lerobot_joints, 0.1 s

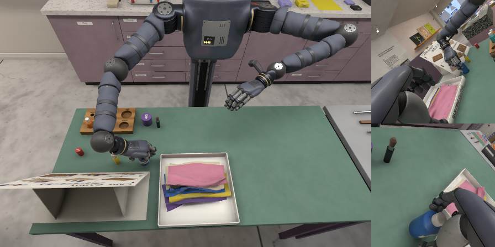R joints 69 41 -72 44 111 -93 -107, 579 -341 64, 0 0 -100, -30 95 0, 61, tips 15 9 125, 24 85 126, 6 85 125, -10 40 66, -21 39 60. L joints 97 61 -116 135 3 -15 78, 430 53 205, 30 -46 -84, -41 73 -54, 65, tips 15 -7 124, 21 -87 126, 4 -87 125, -12 -88 121, -27 -89 109. Torso joints 743. Base. Camera 978 -198 826, -59 6 -80, 6 100 3
{"right_j1.pos": 69.3, "right_j2.pos": 40.7, "right_j3.pos": -71.5, "right_j4.pos": 43.8, "right_j5.pos": 111.5, "right_j6.pos": -93.0, "right_j7.pos": -107.3, "right_grip.pos": 64, "right_thumb_x.pos": 14.7, "right_thumb_y.pos": 8.9, "right_thumb_z.pos": 124.7, "right_index_x.pos": 23.7, "right_index_y.pos": 84.6, "right_index_z.pos": 125.8, "right_middle_x.pos": 6.1, "right_middle_y.pos": 85.3, "right_middle_z.pos": 125.4, "right_ring_x.pos": -9.8, "right_ring_y.pos": 40.4, "right_ring_z.pos": 65.9, "right_little_x.pos": -21.0, "right_little_y.pos": 39.0, "right_little_z.pos": 59.5, "left_j1.pos": 96.9, "left_j2.pos": 61.1, "left_j3.pos": -116.4, "left_j4.pos": 134.8, "left_j5.pos": 3.3, "left_j6.pos": -15.3, "left_j7.pos": 77.9, "left_grip.pos": 68, "left_thumb_x.pos": 14.6, "left_thumb_y.pos": -6.9, "left_thumb_z.pos": 124.5, "left_index_x.pos": 21.2, "left_index_y.pos": -86.9, "left_index_z.pos": 125.6, "left_middle_x.pos": 3.8, "left_middle_y.pos": -86.9, "left_middle_z.pos": 125.2, "left_ring_x.pos": -12.3, "left_ring_y.pos": -87.5, "left_ring_z.pos": 121.4, "left_little_x.pos": -27.1, "left_little_y.pos": -88.8, "left_little_z.pos": 109.3, "t1.pos": 742.8, "forward.pos": 0.0, "left.pos": 0.0, "turn_left.pos": 0.0}

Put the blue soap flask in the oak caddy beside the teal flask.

{"right_j1.pos": 69.4, "right_j2.pos": 40.7, "right_j3.pos": -71.5, "right_j4.pos": 43.9, "right_j5.pos": 111.5, "right_j6.pos": -93.0, "right_j7.pos": -107.3, "right_grip.pos": 55, "right_thumb_x.pos": 14.7, "right_thumb_y.pos": 12.9, "right_thumb_z.pos": 124.7, "right_index_x.pos": 23.7, "right_index_y.pos": 80.6, "right_index_z.pos": 125.8, "right_middle_x.pos": 6.1, "right_middle_y.pos": 80.3, "right_middle_z.pos": 125.4, "right_ring_x.pos": -9.9, "right_ring_y.pos": 40.4, "right_ring_z.pos": 65.4, "right_little_x.pos": -21.6, "right_little_y.pos": 39.1, "right_little_z.pos": 59.1, "left_j1.pos": 96.9, "left_j2.pos": 61.2, "left_j3.pos": -116.4, "left_j4.pos": 134.8, "left_j5.pos": 3.3, "left_j6.pos": -15.3, "left_j7.pos": 77.8, "left_grip.pos": 68, "left_thumb_x.pos": 14.6, "left_thumb_y.pos": -6.8, "left_thumb_z.pos": 124.5, "left_index_x.pos": 21.1, "left_index_y.pos": -87.1, "left_index_z.pos": 125.6, "left_middle_x.pos": 3.9, "left_middle_y.pos": -87.2, "left_middle_z.pos": 125.2, "left_ring_x.pos": -12.3, "left_ring_y.pos": -87.7, "left_ring_z.pos": 121.4, "left_little_x.pos": -27.0, "left_little_y.pos": -89.5, "left_little_z.pos": 109.1, "t1.pos": 742.8, "forward.pos": 0.0, "left.pos": 0.0, "turn_left.pos": 0.0}
